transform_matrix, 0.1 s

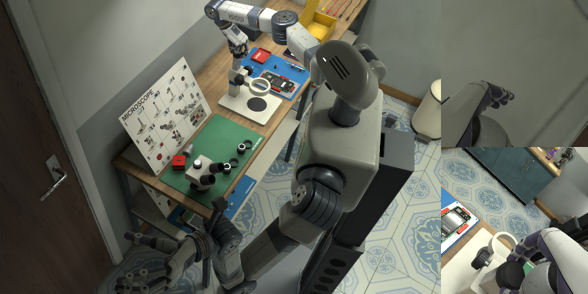R 461 -610 1067, 0 0 -100, -99 17 0, 33, tips 15 22 124, 23 70 126, 6 70 126, -10 43 56, -22 42 51. L 415 523 1480, 95 27 17, 32 -88 -35, 96, tips 15 12 123, 21 -106 124, 4 -106 125, -13 -107 122, -28 -104 102. Base. Camera 187 784 2241, 14 -59 -79, -96 -27 4
right matrix: -0.166 -0.986 -0.002 0.461 -0.986 0.166 -0.001 -0.610 0.002 0.002 -1.000 1.067; gripper: 0.033; thumb: 0.015 0.022 0.124; index: 0.023 0.070 0.126; middle: 0.006 0.070 0.126; ring: -0.010 0.043 0.056; little: -0.022 0.042 0.051
left matrix: -0.061 0.315 0.947 0.415 -0.382 -0.884 0.270 0.523 0.922 -0.346 0.174 1.480; gripper: 0.096; thumb: 0.015 0.012 0.123; index: 0.021 -0.106 0.124; middle: 0.004 -0.106 0.125; ring: -0.013 -0.107 0.122; little: -0.028 -0.104 0.102
base: 0.000 0.000 0.000

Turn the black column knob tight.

right matrix: -0.097 -0.995 -0.002 0.461 -0.995 0.097 -0.002 -0.610 0.002 0.002 -1.000 1.067; gripper: 0.038; thumb: 0.015 0.018 0.124; index: 0.023 0.073 0.126; middle: 0.006 0.074 0.126; ring: -0.011 0.042 0.056; little: -0.021 0.041 0.052
left matrix: -0.061 0.315 0.947 0.416 -0.382 -0.884 0.270 0.523 0.922 -0.345 0.174 1.480
